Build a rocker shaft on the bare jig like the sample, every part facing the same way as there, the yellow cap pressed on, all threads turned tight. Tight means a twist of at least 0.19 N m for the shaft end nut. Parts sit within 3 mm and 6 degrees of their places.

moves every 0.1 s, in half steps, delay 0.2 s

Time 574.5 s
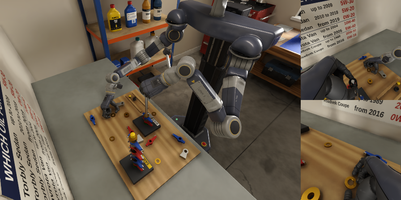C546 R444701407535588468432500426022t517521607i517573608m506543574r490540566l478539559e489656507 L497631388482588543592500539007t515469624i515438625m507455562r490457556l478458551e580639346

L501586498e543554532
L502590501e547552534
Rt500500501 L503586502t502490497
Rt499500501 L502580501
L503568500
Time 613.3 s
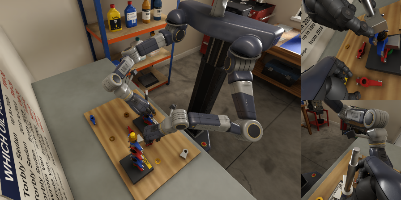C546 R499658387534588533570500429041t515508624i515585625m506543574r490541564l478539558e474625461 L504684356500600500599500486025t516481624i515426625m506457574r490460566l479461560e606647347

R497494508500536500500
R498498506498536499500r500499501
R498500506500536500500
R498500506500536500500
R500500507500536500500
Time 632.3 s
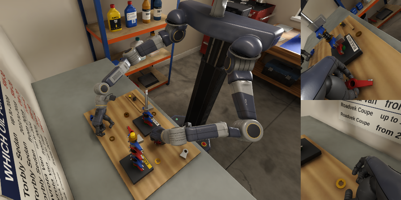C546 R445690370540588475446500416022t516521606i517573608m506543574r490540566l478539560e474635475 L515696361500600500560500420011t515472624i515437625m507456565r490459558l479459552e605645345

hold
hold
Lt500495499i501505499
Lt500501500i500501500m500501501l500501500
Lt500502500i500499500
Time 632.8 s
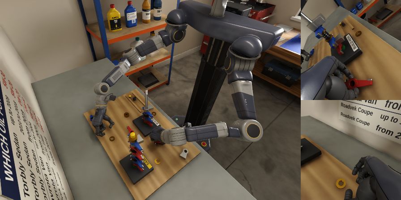C546 R445690370540588475446500416022t516521606i517573608m506543574r490540566l478539560e474635475 L515696361500600500560500420011t515472624i515437625m507455563r490458557l478458551e605645345

Lt500503500i500497500
Lt500503500i500496500
Lt500507500i500492500m500500502r500501502l501500502
Lt500505500i500493500m500500506r500503503l501502503
Li500495500m500501507r500501506l501501505
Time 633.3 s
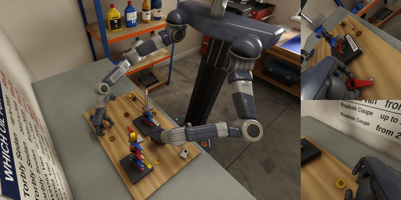C546 R445690370540588475446500416022t516521606i517573608m506543574r490540566l478539560e474635475 L515696361500600500560500420017t515476624i515433625m507456564r490458557l478459551e605645345

Lm499500506r500500504l500501503
Li500499500m499500504r500500503l500500502
L502494501m500500503r500500502l500500502
L502484501m500500502r500500502
L502476501504498495500r500500502l500500502
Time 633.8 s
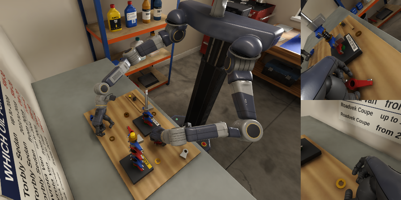C546 R445690370540588475446500416022t516521606i517573608m506543574r490540566l478539560e474635475 L515696361500600500560500420024t515480624i515426625m506457572r490460563l478461556e605645345

L498472499511494486500r500500502l500500502
L495472494515492479500
L491474488519492474500
L489478484523492472500
L486480482523490472500
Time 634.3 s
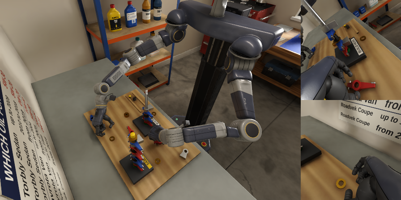C546 R445690370540588475446500416022t516521606i517573608m506543574r490540566l478539560e474635475 L515689360511599509563500422024t515480624i515426625m506457574r490460566l478461559e600642343

L484482478522490474500e438468496
L485484477519492477500
L489488482515494483500
hold
L503496500
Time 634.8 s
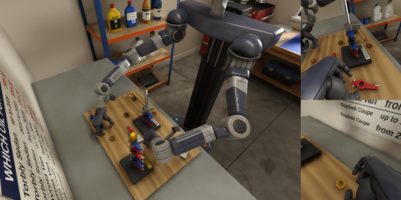C546 R445690370540588475446500416022t516521606i517573608m506543574r490540566l478539560e474635475 L511684355533589532570500428024t515480624i515426625m506457574r490460566l478461560e583634342

hold
L502498501
L504512511
L513536527500496500500
L519548531
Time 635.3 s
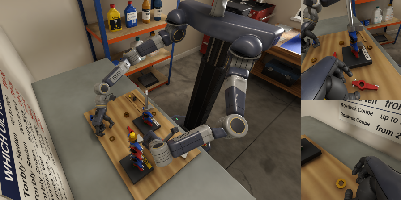C546 R445690371540588475446500416022t516521606i517573608m506543574r490540566l478539560e474635475 L512684354533589532570500428024t515480624i515426625m506457574r490460566l478461560e583633342

L518544523
L514532515
L508522509
L503512502
L502506501
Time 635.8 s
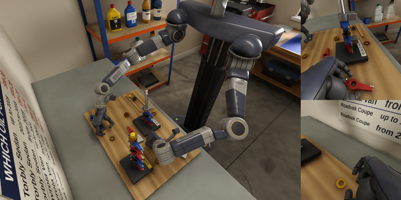C546 R445690370540588475446500416022t516521606i517573608m506543574r490540566l478539560e474635475 L515695360533588533571500430024t515480624i515426625m506457574r490460566l478461560e587640344

hold
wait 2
Lt500495500i500505500
hold
Lt500495500i500505500
Lt500496500i500505500
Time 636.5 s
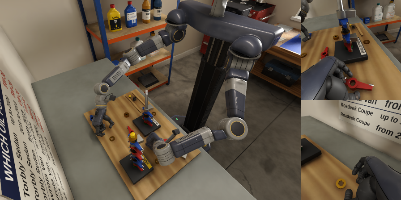C546 R445690370540588475446500416022t516521606i517573608m506543574r490540566l478539560e474635475 L515696360533588533571500430023t515479624i515427625m506457574r490460566l478461560e587641345

Lt500496500i500505500
Lt500496500i500505500
Lt500496500i500505500
Lt500499499i500503499
Lt500495498i500506498m500500499r500499499l501500499
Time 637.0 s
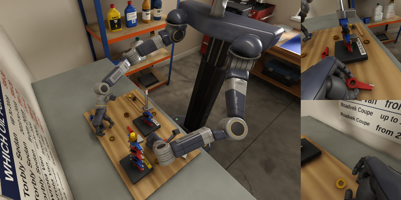C546 R445690370540588475446500416022t516521606i517573608m506543574r490540566l478539560e474635475 L515696360533588533571500430012t515473625i515434626m506457574r490460566l478461560e587641345

Lt500490497i501510497m500500497r500500497l501500497
L502494501t501488497i502511497e498492496
L502484501m500500497r500500497l501500497e499490494
L500474503m500500497r500500497l501500498e499490494
L500466503i501510497m500500497r500500497l500500498e500488493
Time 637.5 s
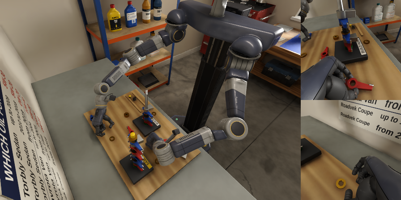C546 R445690370540588475446500416022t516521606i517573608m506543574r490540566l478539560e474635475 L515696360533588533571500430011t515472624i515436625m506457571r490460563l479461557e587641344

L498452503m500500497r500500497l500500498e497482490
L492434504e494476488
L487418508m500500497r500499497l500499498e488468486
L482406511e485462487
L478400513m500500497l500499498e475454487
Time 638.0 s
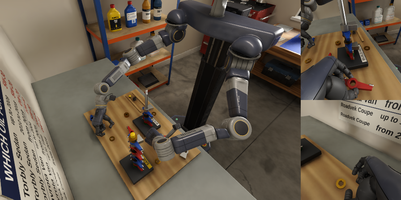C546 R445690370540588475446500416022t516521606i517573608m506543574r490540566l478539560e474635475 L514685360533589533571500430010t515472624i516436625m506456567r491460559l479461554e588637342

L474400515m500499498r499499499
L474400518501506498500
L472400521500514500500
L469402525500520500500m500499499r500499499l500499499e434438508
L467404528500522500500e428434516
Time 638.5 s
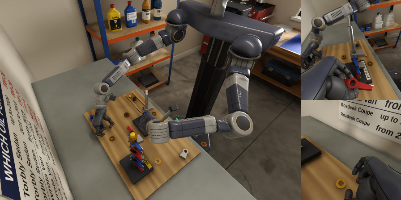C546 R445690370540588475446500416022t516521606i517573608m506543574r490540566l478539560e474635475 L507655364534588532569500427011t515472624i515436625m506456563r490459557l478459552e578622339

L467406535500522500500e429434525
L466408539500520500500e428436534
L468418543500518500500e430446540
L472432549500516500500e439454542
L477452548500512500500e454468538
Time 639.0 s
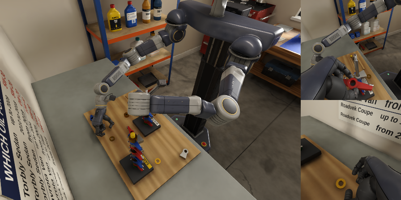C546 R445690370540588475446500416022t516521606i517573608m506543574r490540566l478539560e474635475 L498632371539589525555500416011t515472624i515436625m506455563r490458556l478458551e563608343

L485472541500506500500e467482528
L493486527e481488516
hold
L503498502
L504500501
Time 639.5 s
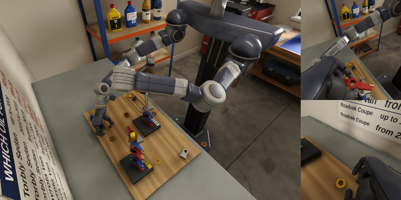C546 R445690371540588475446500416022t516521606i517573608m506543574r490540566l478539560e473635475 L492621382541588521547500412011t515472624i515436625m506455563r490458556l478458551e553600351

hold
hold
L502498501500502500500e487516510
Le484526515
Re504500495 L503500502e485528517
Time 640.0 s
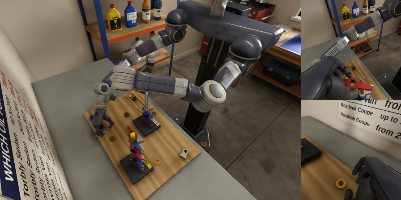C546 R445690371540588475446500416022t516521606i517573608m506543574r490540566l478539560e473635475 L492621382541589522547500412011t515472624i515436625m506455563r490458556l478458551e552601351

Le485526517
hold
hold
hold
L514502518e508508493
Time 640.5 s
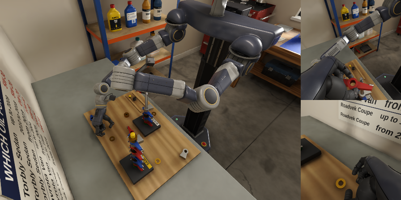C546 R445690371540588475446500416022t516521606i517573608m506543574r490540566l478539560e474635475 L492621382542588521546500411011t515472624i515436625m506455563r490458556l478458551e550606353

L525504533e520514483
L527506535e522516484
L523506527
L514508515
L506512505
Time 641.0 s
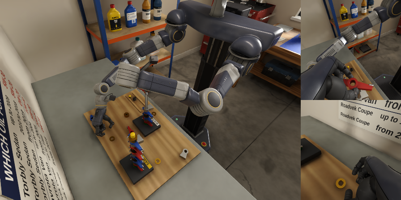C546 R445690371540588475446500416022t516521606i517573608m506543574r490540566l478539560e474635475 L495622387541589521546500411011t515472624i515436625m506455563r490458556l478458551e553608350

L502518501
L502524501
L502526501
L502530501
L504542501
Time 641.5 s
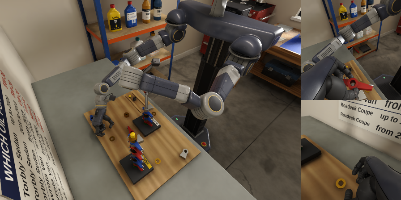C546 R445690371540588475446500416022t516521606i517573608m506543574r490540566l478539560e474635475 L497627389542588521546500411011t515472624i515436625m506455563r490458556l478458551e555612350

L504558501
L502574501e514536501
L502582501e510536503
L503574500e512534504
L503562500e508528506
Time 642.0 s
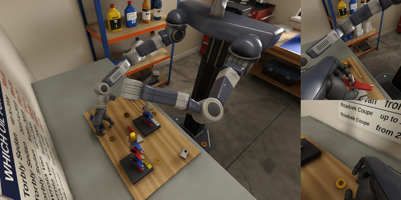C546 R445690371540588475446500416022t516521606i517573608m506543574r490540566l478539560e474635475 L497641389542588521546500411011t515472624i515436625m506455563r490458556l478458551e557620350

L502546501e502520507
L503532502e502512504
L503514502
hold
hold
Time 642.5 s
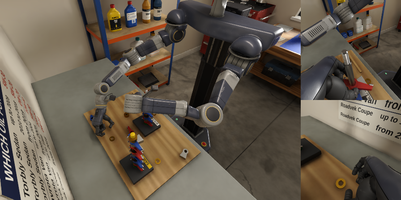C546 R445690371540588475446500416022t516521606i517573608m506543574r490540566l478539560e474635475 L497657389542588521546500411011t515472624i515436625m506455563r490458556l478458551e560627351

hold
Lt501494499i500505499
Lt501500500i500501500
Lt500502500i500499500
Lt500503500i501497500
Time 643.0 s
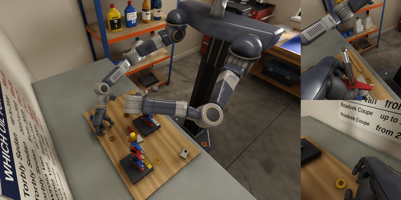C546 R445690371540588475446500416022t516521606i517573608m506543574r490540566l478539560e474635475 L497657389542588521546500411012t515472624i515436625m506455563r490458556l478458551e560627351

Lt500503500i500496500
Lt500506500i500492500m500501503r500501502l500501501
L502500501m500501506r500501506l501503503
Lr500500505l501502505
Lt500502500i500498500m500500506r500501503
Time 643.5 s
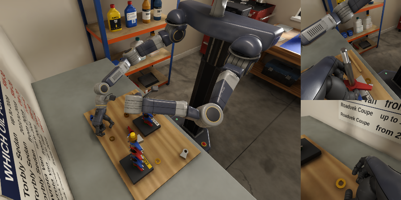C546 R445690371540588475446500416022t516521606i517573608m506543574r490540566l478539560e474635475 L497657389542588521546500411021t515478624i515429625m506455564r490459557l478459551e560627351

Lm500500505r500500502l500500502
L503494500m500501505r500500502l500500502
L503484500r500500502
L503480500500490500500r500500502l500500502
L504482501500476500500r500500502
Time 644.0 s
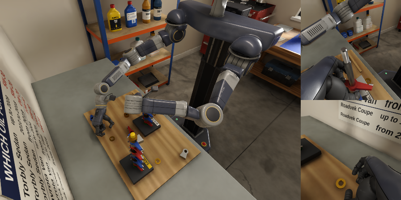C546 R445690371540588475446500416022t516521606i517573608m506543574r490540566l478539560e474635475 L497656389542588521546500411024t515480624i515426625m506457573r490459563l478461557e560627350

L506488499502466501500r500500502l500500502
L506494499502464501500
L504498498500464500500l501500501
L504500498500464500500
L506500499500464500500e542516487
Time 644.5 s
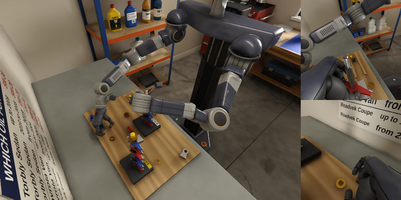C546 R445690371540588475446500416022t516521606i517573608m506543574r490540566l478539560e474635475 L497653389534588532567500426024t515480624i515426625m506457574r490459566l478461559e569632347

L506498499500464500500
L506500499500464500500
L504500501500464500500
L504500501500464500500
L504498501500464500500
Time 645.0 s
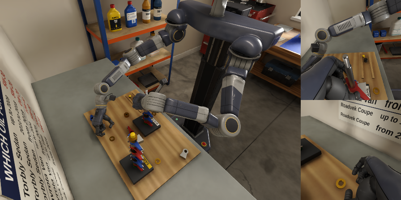C546 R445690370540588475446500416022t516521606i517573608m506543574r490540566l478539560e474635475 L497653389522588541588500453024t515480624i515426625m506457574r490459566l479461559e581637344

L504498501500464500500e531510495
L506500499498464499500
L506500499500464500500
L504498501500464500500
L506498502500464500500
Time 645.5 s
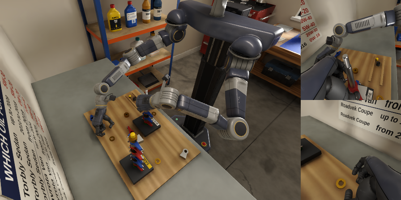C546 R445690370540588475446500416022t516521606i517573608m506543574r490540566l478539560e474635475 L497653389507588546599500486024t515480624i515426625m506457574r490459566l479461559e590641344

L505500504500462500500
L503498502500462500500e512506501
L504498501500464500500
L504498501500464500500
L505500504500464500500
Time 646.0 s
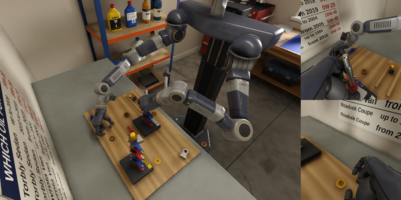C546 R445690371540588475446500416022t516521606i517573608m506543574r490540566l478539560e474636475 L497653389490588546598500521024t515480624i515426625m506457574r490459566l479461559e594644345

L505500504498464499500
L505500504498464499500
L504500505500464500500e482502507
L502498504500464500500
L503498502500464500500
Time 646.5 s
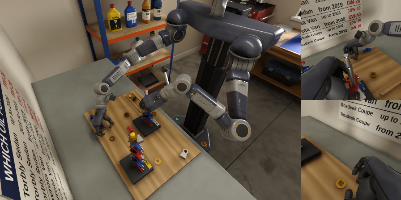C546 R445690371540588475446500416022t516521606i517573608m506543574r490540566l478539560e474636475 L498653389477589540587500550024t515480624i515426625m506457574r490459566l479461559e593646347

L505500504500464500500
L503504502500472500500
L503514502500486500500
L503518502
L502514501e508502499
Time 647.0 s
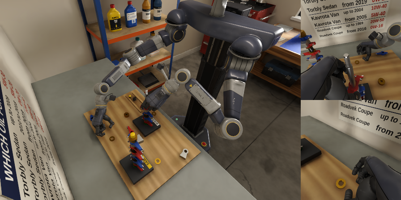C546 R445690371540588475446500416022t516521606i517573608m506543574r490540566l478539560e474635475 L498653389465588531566500575024t515480624i515426625m506457574r490459566l479461559e586648350

L500508500
hold
hold
hold
Lt500496500i500505500
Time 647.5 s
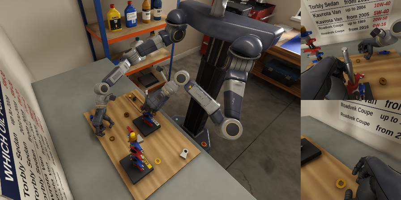C546 R445690371540588475446500416022t516521606i517573608m506543574r490540566l478539560e474635475 L497657389464588530565500576024t515480624i515426625m506457574r490459566l479461559e588649350

hold
Lt500496500i500505500
Lt500496500i500505500
Li500505500
Lt500497500i500505500
Lt500497500i500501500
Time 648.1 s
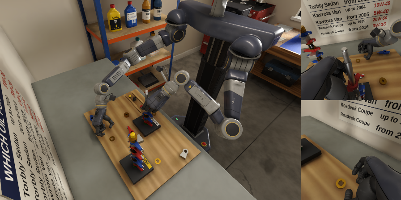C546 R445690371540588475446500416022t516521606i517573608m506543574r490540566l478539560e474635475 L497657389465588530565500576017t515476624i515431625m506457574r490459566l479461559e588649350

Lt500496500
L503500502t500496500
Lt500499500i500503499
Lt500496499i500508498m500500499r500500499l500500499
Lt500492498i501512497m500500497r500500497l500500497
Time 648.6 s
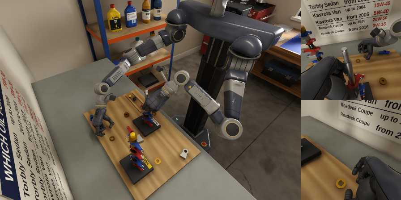C546 R445690371540588475446500416022t516521606i517573608m506543574r490540566l478539560e474635475 L498657389464588530565500576012t515472624i515433626m506457574r490459566l479461559e588649350

L502498501t501490497i502513496
L503496502i502513497m500500497r500500497l501500497
L503496500500508500500t501490497i502512497m500500497r500500497l501499498
L503496500500520500500m500500497l501499498
L500498500500530500500m500500497r500500497l500500498
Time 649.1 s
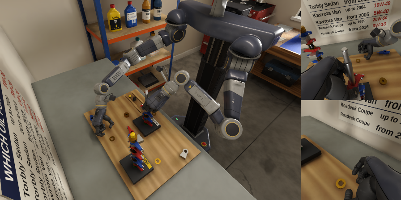C546 R445690370540588475446500416022t516521606i517573608m506543574r490540566l478539560e474635475 L498657389465588531566500575010t515471624i515435625m507457570r490459562l479461556e588649350

L500498500500534500500
L501498498500532500500m500500497r500499497l500500498
L500498500500532500500e519486484
L500498500500532500500m500500497
L500498500502532501500m500499498r499499498l500499499
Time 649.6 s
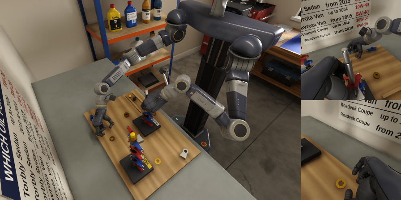C546 R445690370540588475446500416022t516521606i517573608m506543574r490540566l478539560e474635475 L497657389475589539584500554010t515471624i516435626m507457566r490459558l479460553e593647348

L500498500502532501500
L500498500500532500500
L500498500500532500500m500499499r500499499l500499499
L499498502499534502500e494482488
L499498502499534502500
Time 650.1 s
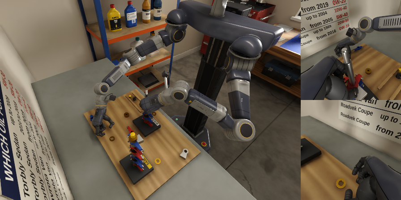C546 R445690370540588475446500416022t516521606i517573608m506543574r490540566l478539560e474635475 L497657389488588545597499526010t515471624i516435625m507456563r490458556l478459551e596644345

L500498500500532500500
L500498500500524500500
L502498501500512500500
hold
hold
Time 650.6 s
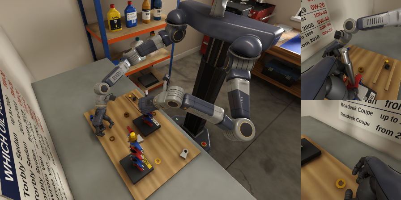C546 R445690370540588475446500416022t516521606i517573608m506543574r490540566l478539560e474635475 L497656388500588547600500499011t515471624i516435625m507455563r490457556l478458551e593640343

hold
R516520485 L503498502500490500500
R527542470 L503498502500482500500
R528546476 L504498501500480500500
R520536487 L504500501500480500500
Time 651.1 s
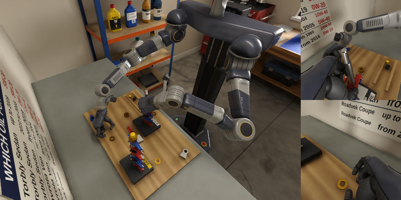C546 R448694367540588475447500415022t516521606i517573608m506543574r490540566l478539560e476637471 L497656389498588547600500506011t514471624i516435625m507455563r490457556l478458551e594641343

R511524496
R506514499 L502500501500496500500
R503508502 L502500501
hold
Lt503490498
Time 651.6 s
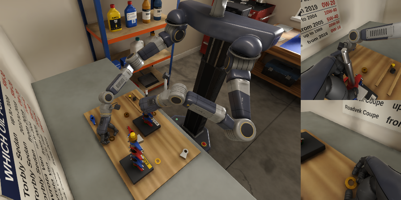C546 R450701365540588475446500416022t516521606i517573607m506543574r490540566l478539560e478640468 L497657389493588546599500515011t515471624i516435625m507455563r490457556l478458551e595642344

Rt501499501
hold
Ri499500500
Rt501504500i500496500 Lt501492498i501509498
Rt500505500i500495500 Lt500497499i500503499
